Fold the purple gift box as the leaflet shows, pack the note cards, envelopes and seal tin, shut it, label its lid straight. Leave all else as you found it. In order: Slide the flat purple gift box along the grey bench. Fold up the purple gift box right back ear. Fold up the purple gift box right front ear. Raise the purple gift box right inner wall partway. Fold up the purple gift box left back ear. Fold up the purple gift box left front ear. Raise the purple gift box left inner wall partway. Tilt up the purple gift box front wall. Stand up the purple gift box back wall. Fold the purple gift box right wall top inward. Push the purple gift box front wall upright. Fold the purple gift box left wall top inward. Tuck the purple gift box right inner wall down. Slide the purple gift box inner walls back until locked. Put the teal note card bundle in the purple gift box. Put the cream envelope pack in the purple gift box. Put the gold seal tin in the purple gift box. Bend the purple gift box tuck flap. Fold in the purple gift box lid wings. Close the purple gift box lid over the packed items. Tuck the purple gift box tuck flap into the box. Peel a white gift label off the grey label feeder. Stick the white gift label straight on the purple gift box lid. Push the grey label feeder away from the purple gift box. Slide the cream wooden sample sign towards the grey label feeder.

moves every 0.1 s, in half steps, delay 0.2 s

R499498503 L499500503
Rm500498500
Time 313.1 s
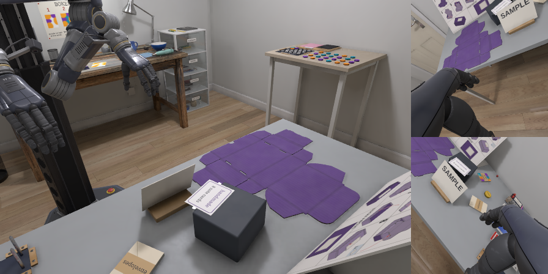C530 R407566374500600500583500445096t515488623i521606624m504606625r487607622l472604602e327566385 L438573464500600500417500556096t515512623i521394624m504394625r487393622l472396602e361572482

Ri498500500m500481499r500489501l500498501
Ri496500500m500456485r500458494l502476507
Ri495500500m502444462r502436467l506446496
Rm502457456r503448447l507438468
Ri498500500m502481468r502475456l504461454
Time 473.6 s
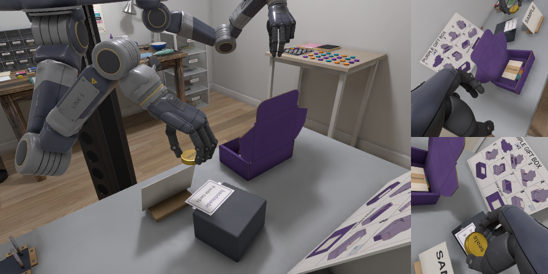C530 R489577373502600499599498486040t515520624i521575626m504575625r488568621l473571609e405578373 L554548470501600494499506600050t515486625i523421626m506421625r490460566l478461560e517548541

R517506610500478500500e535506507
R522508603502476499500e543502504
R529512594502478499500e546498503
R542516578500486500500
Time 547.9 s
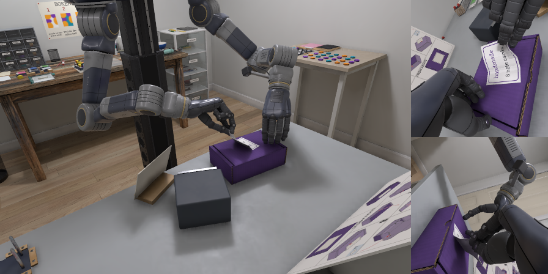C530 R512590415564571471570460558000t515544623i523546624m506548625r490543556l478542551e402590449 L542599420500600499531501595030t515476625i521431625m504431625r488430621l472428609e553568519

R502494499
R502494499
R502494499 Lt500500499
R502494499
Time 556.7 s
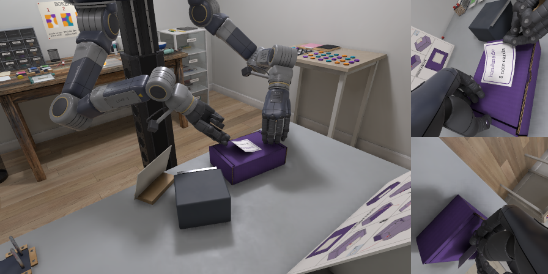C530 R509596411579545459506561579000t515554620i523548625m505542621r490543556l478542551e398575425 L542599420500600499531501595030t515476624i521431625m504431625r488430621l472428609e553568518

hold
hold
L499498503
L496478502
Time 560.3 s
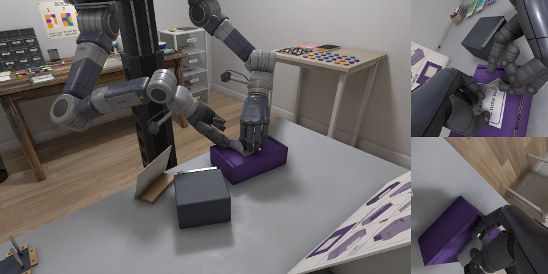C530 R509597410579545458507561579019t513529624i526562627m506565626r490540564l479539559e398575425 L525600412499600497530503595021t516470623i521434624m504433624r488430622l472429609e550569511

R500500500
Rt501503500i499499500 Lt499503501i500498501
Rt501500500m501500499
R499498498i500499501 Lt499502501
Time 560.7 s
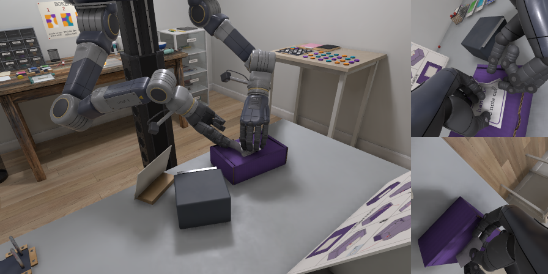C530 R509597410579545459506561579016t514531624i524563624m506562626r490540566l479539560e398575425 L525600412499600497530503595022t516471623i521434624m504433624r488430622l472429609e550569511

R496498495 Lt499503501
R493496494
R489494494
R487494495 Lt499504501
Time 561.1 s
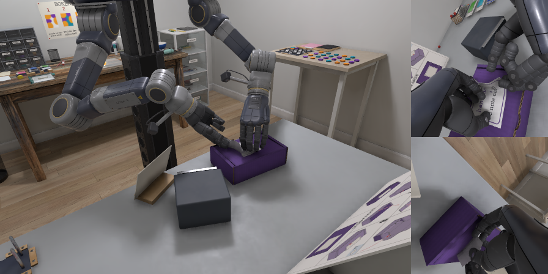C530 R509596409579545459506561579017t515531624i524563626m507563625r490540566l479539560e398575425 L525600412499600497530503595022t516470623i521434625m504433624r488430622l472429609e550569511

R489496494
R494496496 Lm500498501
Li500497501
hold
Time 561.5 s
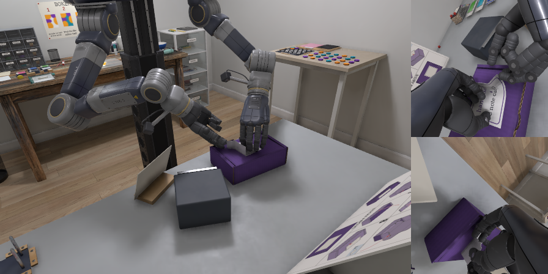C530 R506595408579545459506561579016t515531624i524562626m507562625r490540566l479539560e396575426 L525600412499600497530503595022t516470623i521434625m504433624r488430622l472429609e550569511

hold
R493494499
R485488500
R482484499
R482482499
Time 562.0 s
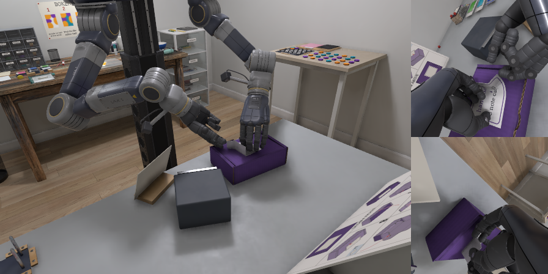C530 R504594408579545459506561579016t515531624i524562626m507562625r490540566l479539560e395575426 L525600412499600497530503595022t516470623i521434625m504432624r488430622l472429609e550569511

R482474499
R482464499
R482458499
R483460500
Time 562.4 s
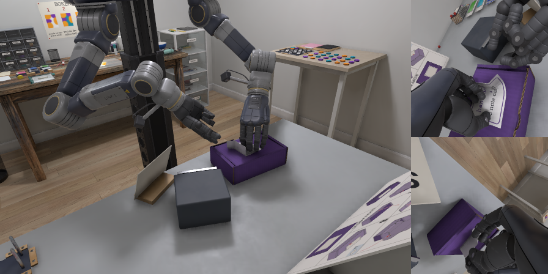C530 R500588407579545459506561579016t515531624i524562626m507562625r490540566l479539560e392573425 L525600412499600497530503595022t516470623i521434625m504432624r488430622l472429609e550569511

R489476500
hold
hold
hold
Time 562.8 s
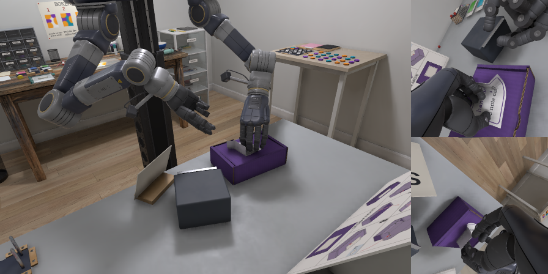C530 R498583407579545459506561579016t515531624i524562626m507562625r490540566l479539560e391571424 L525600412499600497530503595022t516470623i521434625m504432624r488430622l472429609e550569511

R500496500511512500500t500496500i500504500m499504500
R497494499521526498500
R497494499523530497500
R497494497523530499500
R497492497523530499500
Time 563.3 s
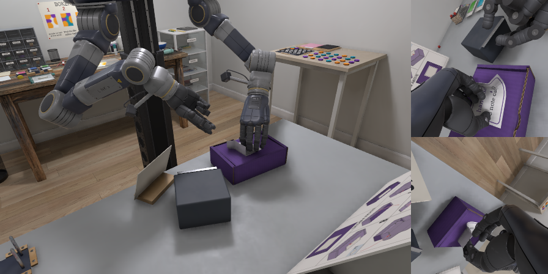C530 R497582407574549454517553583023t515528624i524565625m506566625r490540566l479539560e392573425 L525600412499600497530503595022t516470623i521434625m504432624r488430622l472429609e550569511

R497492497523530499500e502504504
R497494499524530497500e500504506
R497494497523532497500
R497494497523530499500
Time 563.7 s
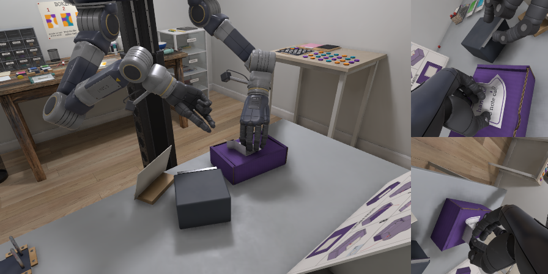C530 R496581405563557448536537585024t515527624i524566626m506566625r490540566l479539560e392574427 L525600412499600497530503595023t516471623i521434625m504432624r488430622l472429609e550569511

R497492497523530499500
R497494497523530499500
R498494496523530497500
R498496496523530497500
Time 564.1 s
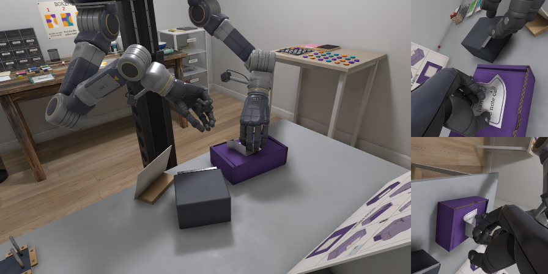C530 R495580404551566445556522580024t515527624i524566626m506566625r490540566l479539560e393576428 L525600412499600497530503595023t516471623i521434625m504432624r488430622l472429609e550569511

R498496496523530499500
R498496496523530499500
R501496497525530498500
R503496497523530497500
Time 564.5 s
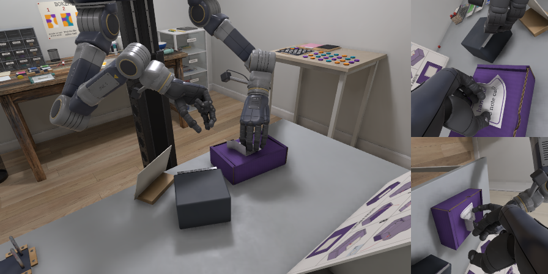C530 R494579404541574447572509569024t515527624i524566626m506566625r490540566l479539560e395577429 L525600412499600497530503595023t516471623i521434625m504432624r488430622l472429609e550569511

R503498497523530497500
R502500499523530499500
R504500498523530499500
R506502498523530499500
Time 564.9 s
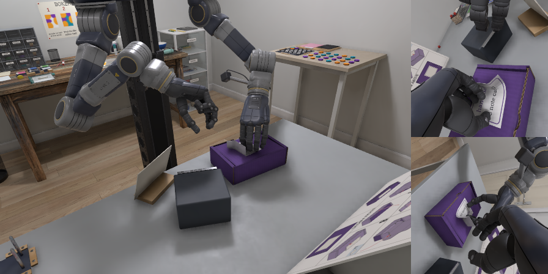C530 R494579403530584455587496549024t515527624i524566626m506566625r490540566l479539560e398579430 L525600412499600497530503595023t516471623i521434625m504432624r488430622l472429609e550569511

R506502498523530497500
R508504499523530497500
R508504499523530499500
R510506498523530499500e512500497
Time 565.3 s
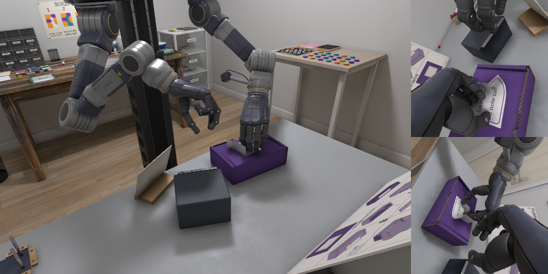C530 R495580403521591465596488526024t515527624i524566626m506566625r490540566l479539560e401580431 L525600412499600497530503595023t516471623i521434625m504432624r488430622l472429609e550569511

R511508500523530497500e513502499
R512510502523530497500
R513510501523530499500
R513510501523530499500
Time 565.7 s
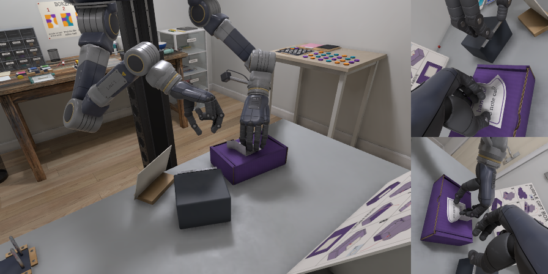C530 R496581403516596476599484504024t515527624i524566626m506566625r490540566l479539560e403580430 L525600412499600497530503595023t516471623i521434625m504432624r488430622l472429609e550569511

R513510499523530499500
R511510500523530497500
R511508500523530497500
R512510502523530499500
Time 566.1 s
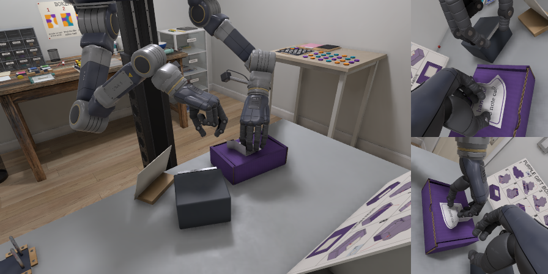C530 R499584403513599492596485476024t515527624i524566626m506566625r490540566l479539560e408582431 L526600412499600497530503595023t516471623i521434625m504432624r488430622l472429609e550569511

R513510501523530499500
R513510499523530499500
R511510500523530497500
R510512503523530497500
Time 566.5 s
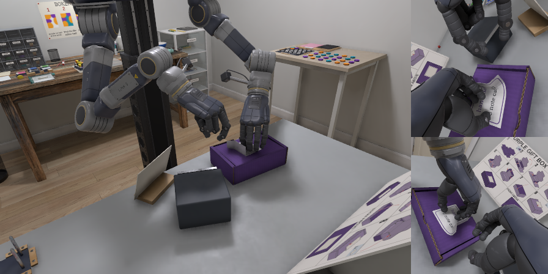C530 R502586404514599507587491452024t515527624i524566626m506566625r490540566l479539560e411583432 L526600412499600497530503595023t516471623i521434625m504432624r488430622l472429609e550569511

R509514501523528497500
R512518502514518498500
R513522505
R514526507501502502500e500502504
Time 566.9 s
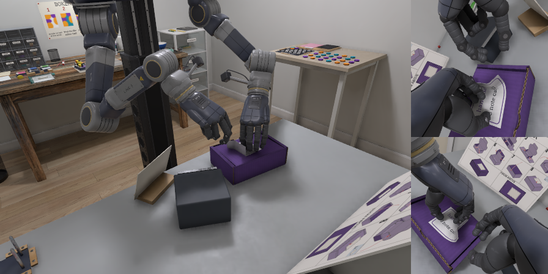C530 R504589404519596520575499434024t515527624i524566626m506566625r490540566l479539560e414584434 L526600412499600497530503595023t516471623i521434625m504432624r488430622l472429609e550569511

R512528508
R511528506
R512526508
R509514505
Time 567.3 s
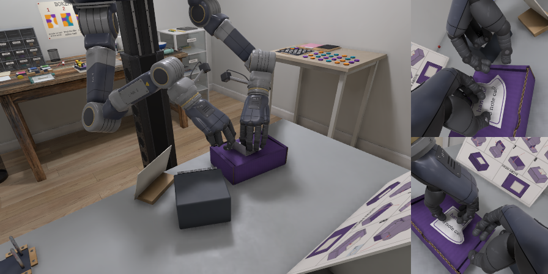C530 R507595406518596521574500432024t515527624i524566626m506566625r490540566l479539560e414585436 L526600412499600497530503595023t516471623i521434625m504432624r488430622l472429609e550569511

hold
R500500500
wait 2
R498500505
R497500508
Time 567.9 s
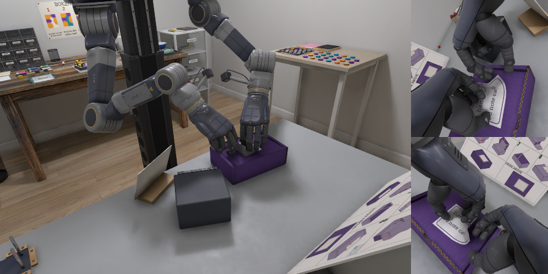C530 R508598407518596520574500433024t515527624i524566626m506566625r490540566l479539560e414585437 L526600412499600497530503595023t516471623i521434625m504432624r488430622l472429609e550569511

R495500509
R495498509
R496498510
R496500510
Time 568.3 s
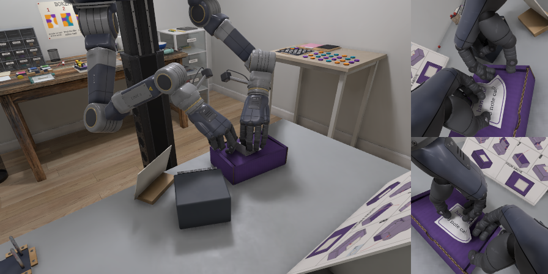C530 R508598408518596520574500433024t515527624i524566626m506566625r490540566l479539560e414586438 L526600412499600497530503595023t516471623i521434625m504432624r488430622l472429609e550569511

R497502510
R497500510
R497498510
R497500510
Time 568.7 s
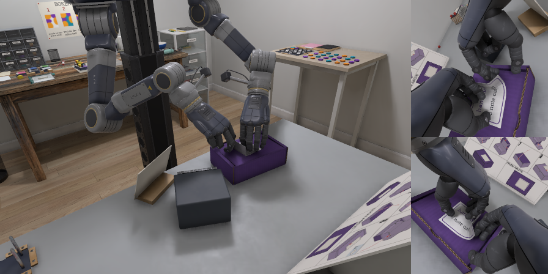C530 R507598410518596520574500433024t515527624i524566626m506566625r490540566l479539560e413587439 L526600412499600497530503595023t516471623i521434625m504432624r488430622l472429609e550569511

hold
R499500503
hold
hold
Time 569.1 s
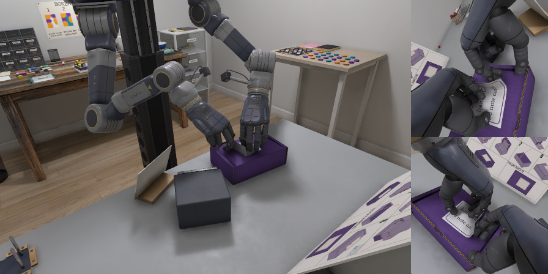C530 R506598411518596520574500433024t515527624i524566626m506566625r490540566l479539560e413588440 L526600412499600497530503595023t516471623i521434625m504432624r488430622l472429609e550569511

R502500506
R502500510
R500500511
R500500511
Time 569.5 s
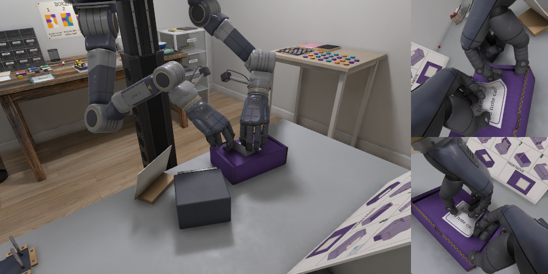C530 R506598412518596520574500433024t515527624i524566626m506566625r490540566l479539560e413588440 L526600412499600497530503595023t516471623i521434625m504432624r488430622l472429609e550569511

R498500512
R496500512
R495500513
R493500514
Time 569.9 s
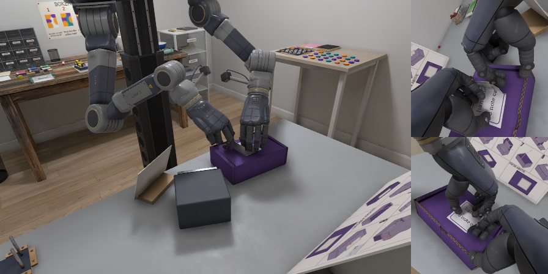C530 R506598414518596520574500433024t515527624i524566626m506566625r490540566l479539560e413589442 L526600412499600497530503595023t516471623i521434625m504432624r488430622l472429609e550569511

R491498515
R487496516
R484492515
R481486512
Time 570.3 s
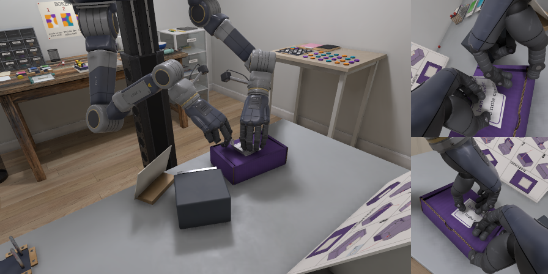C530 R505598417518596520574500433024t515527624i524566626m506566625r490540566l479539560e412589444 L526600412499600497530503595023t516471623i521434625m504432624r488430622l472429609e550569511

R478478505
R477474501
R485482500
hold
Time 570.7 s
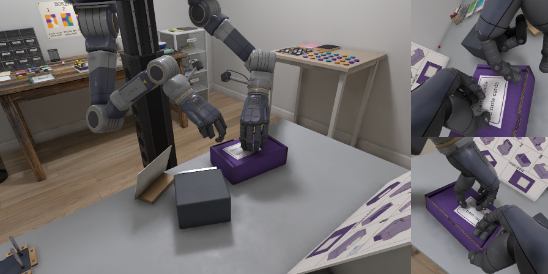C530 R500594419518596520574500433024t515527624i524566626m506566625r490540566l479539560e411590446 L526600412499600497530503595023t516471623i521434625m504432624r488430622l472429609e550569511

hold
hold
R482472488t500491500i500509500m500509500e495490476
R466444475t500483500i500517500m500517500e491480456 L502512504
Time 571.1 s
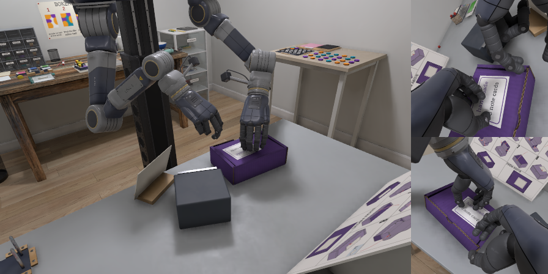C530 R499592419518596520574500433024t515527624i524566626m506566625r490540566l479539560e411590446 L526600412499600497530503595023t516471623i521434625m504432624r488430622l472429609e550569511

R463436468t500476500i500524500m500524500 L502498504
R467444462500502500500t500474500i500526500m500526500 L503484501
R479460453498512505500t501477499i500521499m500525500 L508482493t500503500
R489474442495524509500t500484498 L510492487t500502500
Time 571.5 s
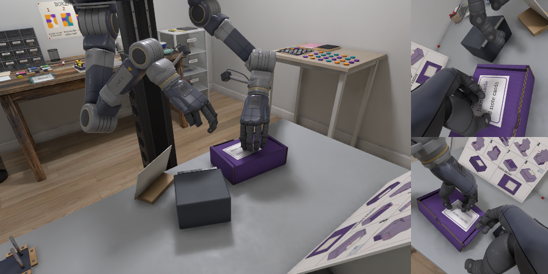C530 R492582413518596520574500432063t515508625i524586626m506586625r490540566l479539560e409587439 L526599412499600498530502595027t515474624i521432625m504431625r488430622l472429609e550568511

R499486449495524509500i500507499 L507504491
R500496474498514505500i500504499 L503506497
Rt500498500
R499500503
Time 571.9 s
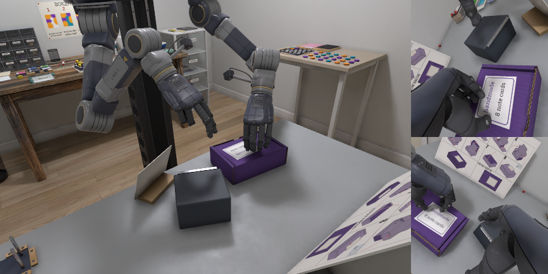C530 R490577402516598515563502422096t515489623i524604625m506606625r490540566l479539560e411581430 L528598410500600499530501595030t515476624i521431625m504431625r488430622l472429609e550567509

R499498503 L499498503
R500498494498504501500 L499502503
R502496473496512506500 L500510504
R505496453495522509500 L500516506
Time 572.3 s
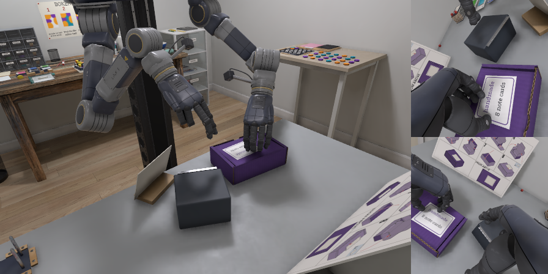C530 R490577401516598515562502421096t515487623i524606624m506607625r490540566l479539560e412580429 L528598410500600499530502595030t515476624i521431625m504431625r488430622l472429609e550567509

R504496436494530511500 L500512504
R507498426492532512500 L502508504
R508496423492532512500 L502496504m499500500
R507496422492534512500 L494484502t500500501
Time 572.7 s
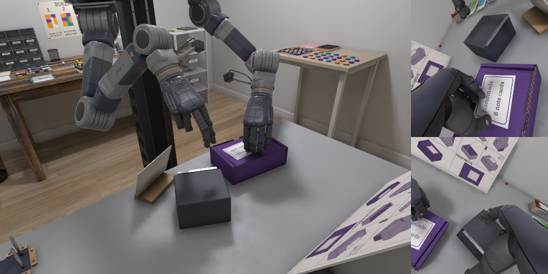C530 R491576387510599508544503410096t515487623i524606624m506607625r490540566l479539560e416575423 L528599410499600498530503595030t515475624i521431625m504431625r488430622l472429609e550568509

R508496423492534512500 L475478497
R506496435494528511500e527460472 L457482496
R502496458494518507500 L448492493
R500496478495510504500 L452502494m501500500
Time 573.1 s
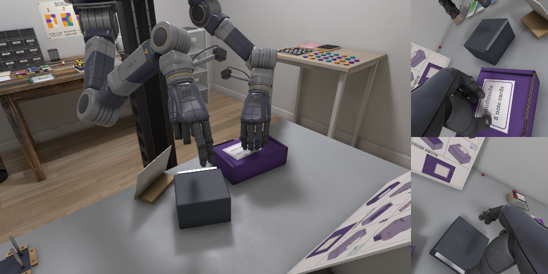C530 R493576370502600502522501402096t515488623i524606624m506607625r490540566l479539560e423566416 L523596409499600499530502595030t515476625i521431626m503431625r488430622l472429609e549567507

R500498494 L472516496
L491524499
L501524502
hold
